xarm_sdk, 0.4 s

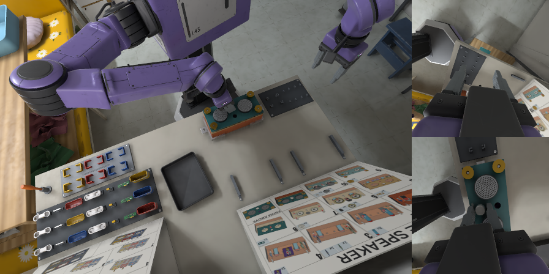R 356 -90 82, 8 30 -95, 97 -22 1, 30. L 466 198 141, 0 0 -100, 100 5 0, 63. Base. Camera 643 -291 685, -36 11 -93, 54 83 -11
right.set_servo_cartesian([355.6, -90.1, 81.6, 179.6, -18.1, 77.3])
right.set_gripper_position(269)
left.set_servo_cartesian([465.6, 197.7, 141.3, -179.9, 0.0, 92.6])
left.set_gripper_position(569)
base.move(0.0, 0.0, 0.0)

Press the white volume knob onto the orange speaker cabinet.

right.set_servo_cartesian([354.9, -89.6, 93.0, 179.6, -17.9, 77.3])
left.set_servo_cartesian([465.6, 197.9, 141.3, -179.9, 0.0, 92.6])
base.move(0.0, 0.1, 0.0)
